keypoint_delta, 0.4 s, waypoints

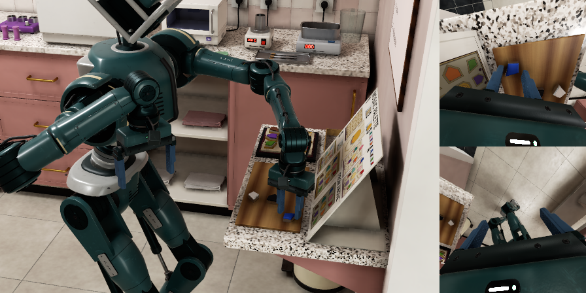R -160 668 1142, 0 100 0, -83 0 -56, 110. L 186 864 1293, 1 100 0, -83 1 55, 39. Base. Camera 896, 0 46 89, 100 0 0

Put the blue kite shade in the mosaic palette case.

R502500500497500501498499500 L500506500518499488483499511 B500500500
